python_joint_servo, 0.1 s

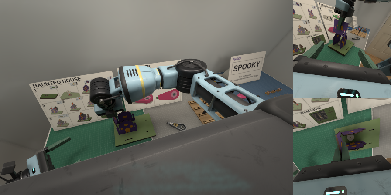R joints 90 4 -94 93 -107 86 -90, 407 57 160, 15 0 -99, -1 -100 0, 2. L joints -22 27 18 124 110 -63 101, 286 238 161, 45 -88 -14, -89 -46 -1, 109. Torso joints 510. Base. Camera 96 -22 624, 62 -18 -76, -28 -96 0
right.servo_j([1.579, 0.075, -1.635, 1.616, -1.874, 1.505, -1.567])
right.gripper.move(0.002)
left.servo_j([-0.382, 0.468, 0.318, 2.158, 1.917, -1.105, 1.761])
left.gripper.move(0.109)
torso.move(0.510)
base.move(0.000, 0.000, 0.000)

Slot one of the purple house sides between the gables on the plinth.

right.servo_j([1.568, 0.075, -1.645, 1.611, -1.886, 1.493, -1.568])
right.gripper.move(0.000)
left.servo_j([-0.382, 0.468, 0.318, 2.157, 1.917, -1.105, 1.760])
